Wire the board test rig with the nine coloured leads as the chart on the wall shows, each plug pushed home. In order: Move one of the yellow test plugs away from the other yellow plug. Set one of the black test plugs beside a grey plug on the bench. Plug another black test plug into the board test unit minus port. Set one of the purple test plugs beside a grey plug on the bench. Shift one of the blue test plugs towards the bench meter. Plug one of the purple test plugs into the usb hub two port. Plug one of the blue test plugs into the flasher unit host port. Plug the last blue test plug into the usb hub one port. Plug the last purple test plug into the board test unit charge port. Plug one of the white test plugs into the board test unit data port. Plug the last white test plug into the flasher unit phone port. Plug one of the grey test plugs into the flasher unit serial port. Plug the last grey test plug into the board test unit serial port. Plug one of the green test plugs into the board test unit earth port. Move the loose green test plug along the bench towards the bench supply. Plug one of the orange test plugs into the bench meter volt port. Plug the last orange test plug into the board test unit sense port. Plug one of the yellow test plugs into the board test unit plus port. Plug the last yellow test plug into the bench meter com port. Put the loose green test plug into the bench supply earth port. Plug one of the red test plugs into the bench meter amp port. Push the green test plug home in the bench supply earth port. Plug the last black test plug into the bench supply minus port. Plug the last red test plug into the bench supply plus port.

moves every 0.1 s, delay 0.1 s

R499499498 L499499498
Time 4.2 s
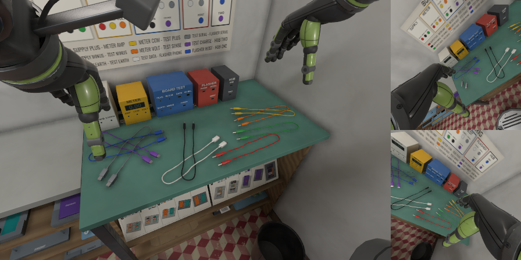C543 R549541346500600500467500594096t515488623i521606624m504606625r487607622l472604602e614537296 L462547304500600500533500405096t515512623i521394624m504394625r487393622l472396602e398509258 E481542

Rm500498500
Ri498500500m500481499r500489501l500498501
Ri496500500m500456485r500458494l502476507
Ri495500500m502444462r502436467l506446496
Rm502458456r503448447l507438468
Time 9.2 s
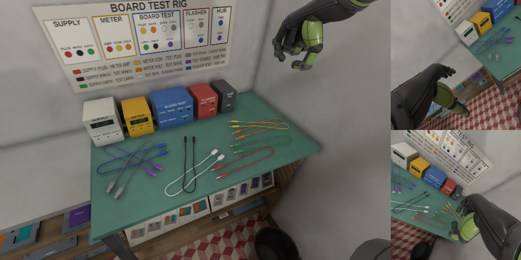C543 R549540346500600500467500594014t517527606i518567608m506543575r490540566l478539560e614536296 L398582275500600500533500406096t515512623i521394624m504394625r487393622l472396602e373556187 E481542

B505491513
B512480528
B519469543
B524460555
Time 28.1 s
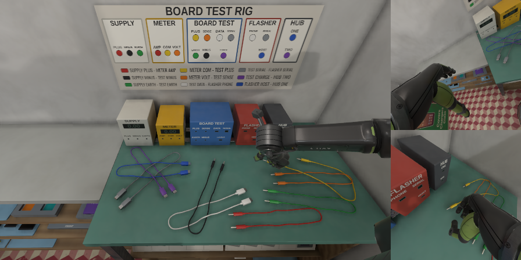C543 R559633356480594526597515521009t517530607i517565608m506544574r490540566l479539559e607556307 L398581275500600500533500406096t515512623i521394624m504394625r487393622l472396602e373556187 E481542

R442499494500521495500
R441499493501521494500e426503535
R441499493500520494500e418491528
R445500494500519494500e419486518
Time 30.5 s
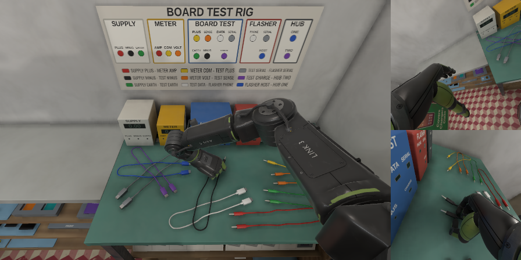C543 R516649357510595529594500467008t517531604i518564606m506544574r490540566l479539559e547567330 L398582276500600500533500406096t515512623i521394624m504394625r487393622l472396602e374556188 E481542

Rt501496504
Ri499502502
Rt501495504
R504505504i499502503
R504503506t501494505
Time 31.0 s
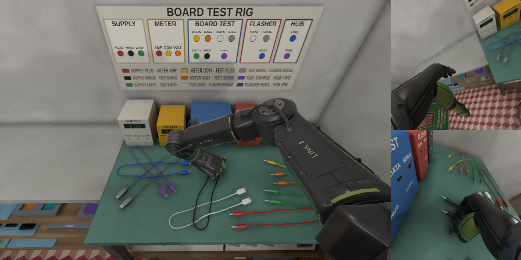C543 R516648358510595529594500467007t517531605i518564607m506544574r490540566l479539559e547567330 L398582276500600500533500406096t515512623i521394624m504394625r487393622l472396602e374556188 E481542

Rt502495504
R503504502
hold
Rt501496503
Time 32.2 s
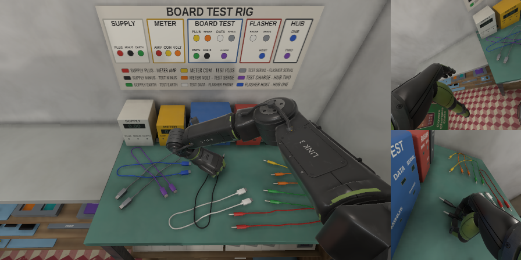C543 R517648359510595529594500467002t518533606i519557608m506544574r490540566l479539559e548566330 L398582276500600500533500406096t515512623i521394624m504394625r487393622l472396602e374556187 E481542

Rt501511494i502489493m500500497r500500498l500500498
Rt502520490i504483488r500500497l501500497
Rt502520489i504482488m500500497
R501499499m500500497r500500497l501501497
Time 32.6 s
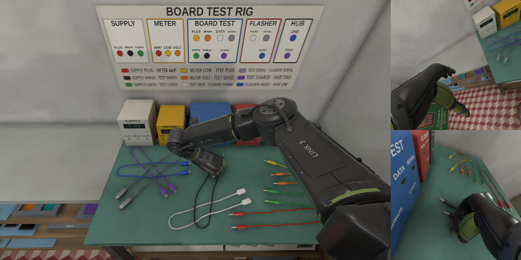C543 R517648359510595529594500467000t518535605i519555607m506544572r490540563l479539557e547566330 L398582275500600500533500406096t515512623i521394624m504394625r487393622l472396602e374556187 E481542

R501494499t502519489i504481488m500500497r500500497
R501483499t502520488i504481487m500500497l500500498
R501473499t502519489i504482488m500500497r500500497l500500498
R501473499t501515492i503485491m500500497l500500498
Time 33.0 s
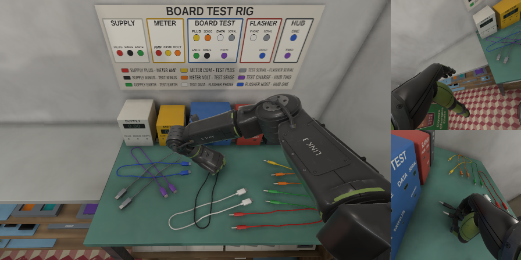C543 R517643358510595529594500467000t518535606i519554608m507544568r490540560l479540555e549564329 L398582275500600500533500406096t515512623i521394624m504394625r487393622l472396602e374556186 E481542

R501480499t501510495i502489494m500500497r500501497l500501498
R501490499i502490494m500500497r500501497l500501498
Rm500500497l500501498
Rm500501498r500501499
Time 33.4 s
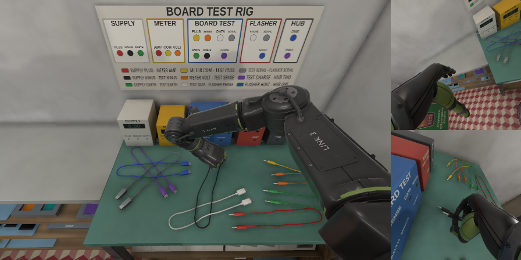C543 R517637358510595529594500467000t518535606i519554608m507544564r490541557l478541552e551559330 L398581275500600500533500406096t515512623i521394624m504394625r487393622l472396602e374556186 E481542

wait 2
Rr499502499l500501500
R502499499
hold
R502499500
hold
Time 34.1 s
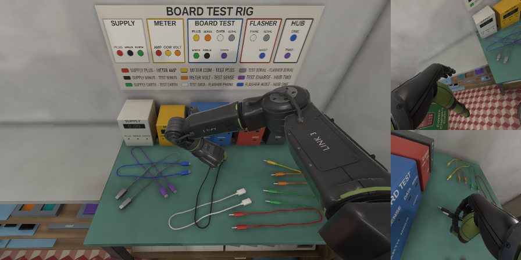C543 R517637358510595529594500467000t518535606i519554608m507545563r490543556l478542551e551559330 L398581275500600500533500406096t515512623i521394624m504394625r487393622l472396602e374556186 E481542

hold
hold
R496492493500493503500
R490485486499486506500
R485481480498481509500t501511494i502489493e512480499
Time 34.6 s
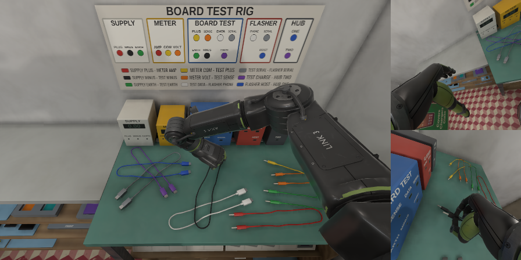C543 R515635356505595529597503474000t518535606i519554608m507545563r490543556l478542551e552558330 L398582275500600500533500406096t515512623i521394624m504394625r487393622l472396602e374556186 E481542

R481480478496478511500t501513493i503487492e515480499
R479480477495477511500t502515491i503485490
R478481478494477511500t502517490i503483488
R477481479493476510500t502519488i504482487
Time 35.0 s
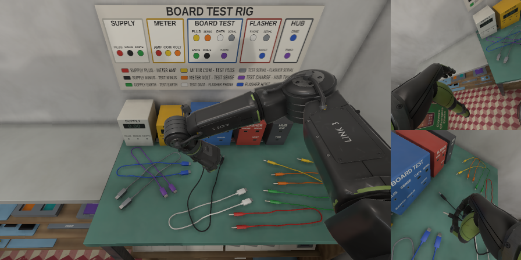C543 R505626346481596521598518506000t518535606i519554608m507545563r490543556l478542551e558550330 L398582275500600500533500406096t515512623i521394624m504394625r487393622l472396602e374556186 E481542

R477481478493475509500t502519489
R475483476494474507500t502514492i503486491m500501499l500500499
R473486475496474504500t501510495i502490494
R469492474498474502500m500500499
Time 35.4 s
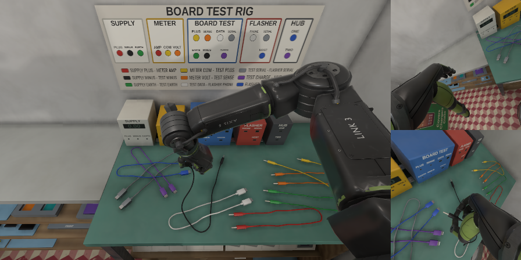C543 R493619335466594501586531540000t518535606i519554608m507546562r490543556l478542550e561546329 L398581275500600500533500406096t515512623i521394624m504394625r487393622l472396602e374556186 E481542

R467498473500474500500l501500500
R465507472503474498500m500499501
R464513472507474497500
R464515472510475498500
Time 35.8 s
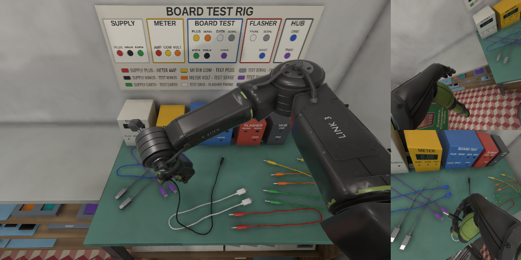C543 R478620323470595490564528572000t518535606i519554608m507545562r490543555l478542550e549545330 L398582275500600500533500406096t515512623i521394624m504394625r487393622l472396602e374556186 E481542

R465515472512476499500t501511494i502489493e452502492
R465517473513477499500t502514492i503487491l500500501
R464519473513477500500t502516491i503485490
R464525473512478501500t502518489i502483488e463535487 Le500499500
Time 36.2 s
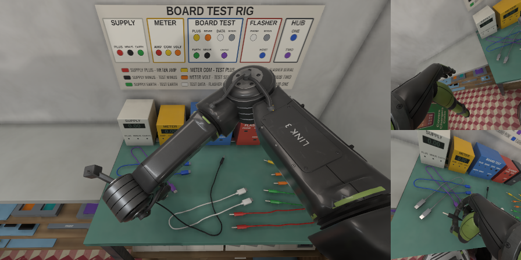C543 R462628311475597497533511594000t518535606i519554609m507545563r490543556l478542551e528547326 L398581275500600500533500406096t515512623i521394624m504394625r487393622l472396602e374556187 E481542

R466531475510481502500t503519488i504482487e476556489
R477533483506487502500t503521486i505480485e490558490
R490532492502494502500e501548492
R498527498e506537494
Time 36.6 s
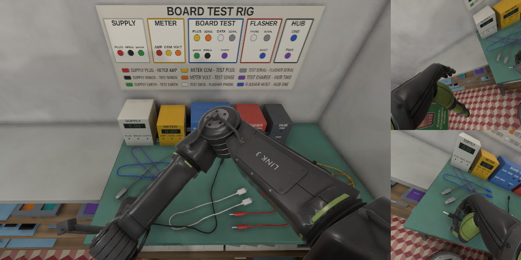C543 R449642302473596502508500600000t518535606i519554608m507545563r490543556l478542551e516567321 L398581276500600500533500406096t515512623i521394624m504394625r487393622l472396602e374556187 E481542

R502520500500500501500e508530495
R502512500t502519488i504482486e506521496
R502507500t502515492i503486491m500501499l500500499e504514497
R502507500500500499500t502514493i503487492
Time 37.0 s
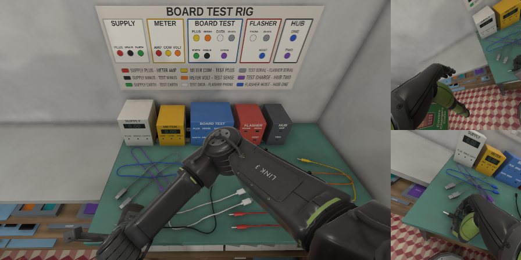C543 R448648302472596502507500600000t518535606i519554608m507545563r490543556l478542551e519579319 L398581275500600500533500406096t515512623i521394624m504394625r487393622l472396602e374555187 E481542

R502507500t502516492i503485491l501500500
Rt502518490i504483489
Rt502520489i504482488m500499501
Rt502516492i503485491
Rt500506497i501494497m499500500
Rt500499500i500501500m500501499l499500500
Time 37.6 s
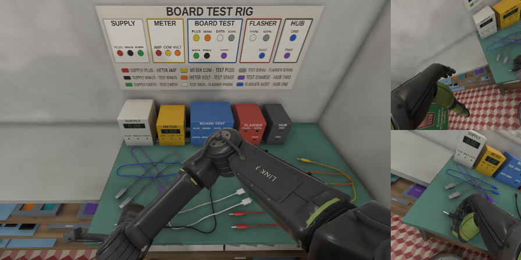C543 R448648302472596503507499600000t518535605i519554607m507545563r490543556l478542551e519580319 L398581276500600500533500406096t515512623i521394624m504394625r487393622l472396602e374556187 E481542

Rt500496500i500503500
Rt500494501i499505501
Rt499491502i498510502m500499505r500498504l501500501
Rt499491503i498512502m500498507r500499503l501499503
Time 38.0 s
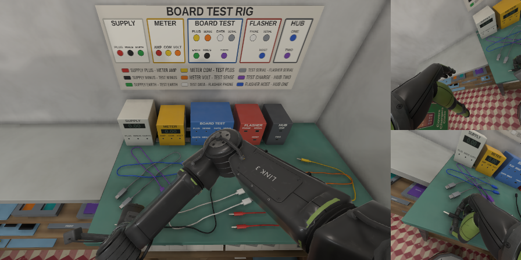C543 R448648302472596503507499600002t518533603i519556605m507546562r490543556l477542550e519581319 L398581276500600500533500406096t515512623i521394624m504394625r487393622l472396602e374556187 E481542

Rt499491504i498513503m500500507r500498507l501498505
R503504499t498491503i498511503m500500506r500499503l501498506
R503498499t499496503i500501502m500499506r500498507l501498506e503507498
R503489500499501500500t499505500i501492498m500499503r500499502l501499503e506506500
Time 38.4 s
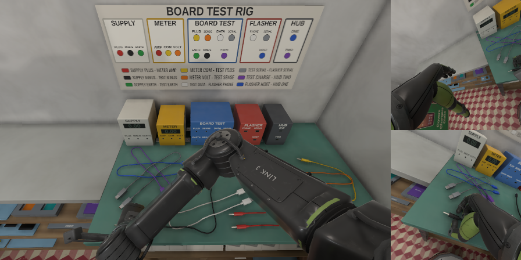C543 R448648302472596503507499600012t518529604i518566606m507545569r490541562l478540555e519580319 L398581276500600500533500406096t515512623i521394624m504394625r487393622l472396602e374556187 E481542

R507475504499504500500t501516495i503482492m500499498r500500499l501500499e505492505
R514465507498508500500t502520491i504481489e505478510
R524474514494516500500t500497502i499506503m500500502r500500502l500500502e515483512
R531489519490521500500m500499503r500499503l500500502
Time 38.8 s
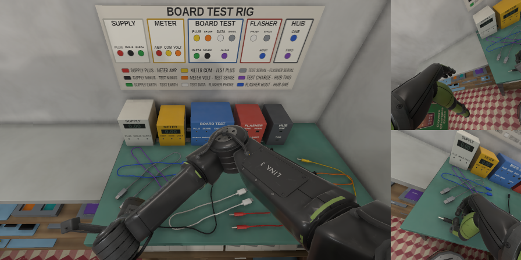C543 R452639304473596502513501599000t518539602i520552601m507543570r490540562l479540557e522578321 L398582275500600500533500406096t515512623i521394624m504394625r487393622l472396602e374555187 E481542

R535496522487523501500m500500502r500500502
R536497523487523501500i499505502m500500502r500500502l500500501
R536497523488524502500e536494509
R536497522489524503500r500500501e537490508
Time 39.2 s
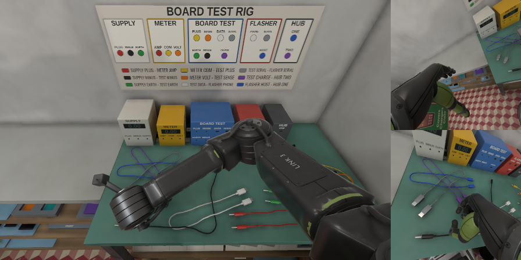C543 R466636313471596495545519587009t517530606i518564607m507543573r490540565l478539559e537577326 L398581275500600500533500406096t515512623i521394624m504394625r487393622l472396602e374555187 E481542

R537496523491524503500
R538497524493525503500
R539497524497526502500
R538497524501526500500e527490501
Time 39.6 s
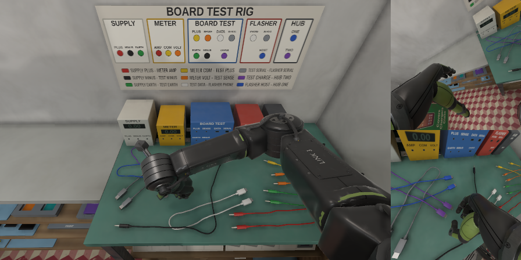C543 R481635324464593493573533561009t517530606i518565608m507543575r490540566l478539560e554575328 L398582275500600500533500406096t515512623i521394624m504394625r487393622l472396602e374556186 E481542

R536497523504526499500e519486501
R534497522506526497500e513482502
R533498521507525494500e505476504
R531498520508524492500e498477504
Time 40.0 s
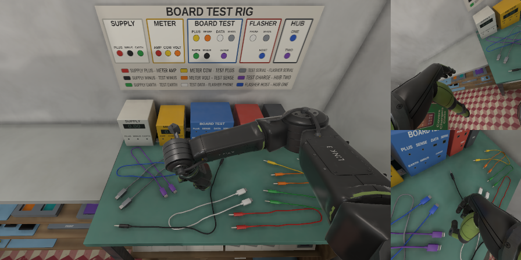C543 R497634335466593512591529528009t517530606i518565608m507543575r490540566l478539560e563570328 L398582275500600500533500406096t515512623i521394624m504394625r487393622l472396602e374556186 E481542

R531497519508523491500e494479503
R530497519508523490500e491480503
R530498520508523488500e487482503
R530499519507522488500e484483503 Le499503502
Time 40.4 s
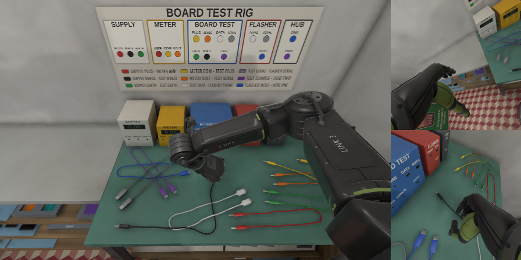C543 R511634345487594533599515496009t517529606i518565608m507543575r490540566l478539560e562561330 L398582275500600500533500406096t515512623i521394624m504394625r487393622l472396602e374556186 E481542

R528505518505520489500e484489502
R524513516504517492500
R515514509503510496500
R506514502
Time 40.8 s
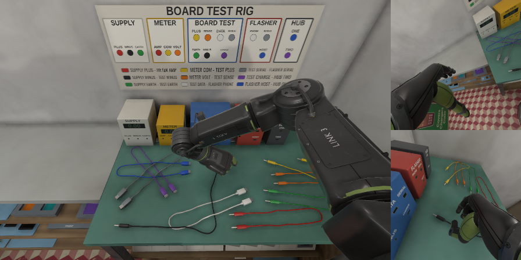C543 R524636354513590541594501467009t517529606i518565608m507543575r490540566l478539560e556556330 L398581275500600500533500406096t515512623i521394624m504394625r487393622l472396602e374556186 E481542

R501508499
hold
hold
hold
